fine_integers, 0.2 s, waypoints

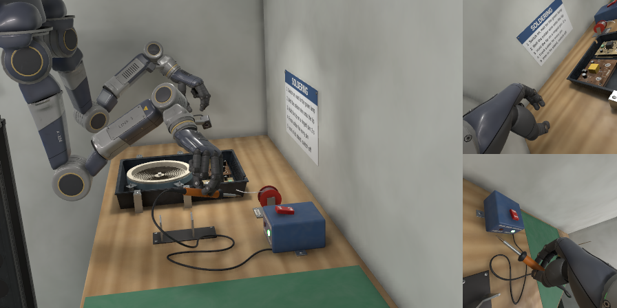R 444 -353 134, -16 -36 -92, 68 -72 17, 10, tips 17 35 125, 21 61 124, 4 59 122, -10 41 66, -22 39 60. L 488 360 160, 15 -8 -98, -89 42 -17, 31, tips 15 -24 124, 24 -70 126, 7 -70 125, -10 -40 66, -21 -39 60. Base. Camera 360 -1518 584, 12 95 -30, 99 -14 -5
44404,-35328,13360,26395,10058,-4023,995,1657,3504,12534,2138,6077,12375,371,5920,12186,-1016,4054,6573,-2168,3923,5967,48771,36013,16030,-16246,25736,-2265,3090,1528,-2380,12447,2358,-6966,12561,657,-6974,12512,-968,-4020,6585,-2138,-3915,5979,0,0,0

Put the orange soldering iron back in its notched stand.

42082,-35401,11900,28729,6857,-2579,0,1706,5755,11709,2097,5097,11972,385,5063,11806,-1020,4128,6584,-2176,3947,5909,48795,36010,15988,-16285,25744,-2216,3133,1457,-2322,12515,2452,-6972,12560,655,-6992,12602,-974,-3975,6506,-2123,-3913,5985,-4,54,-7
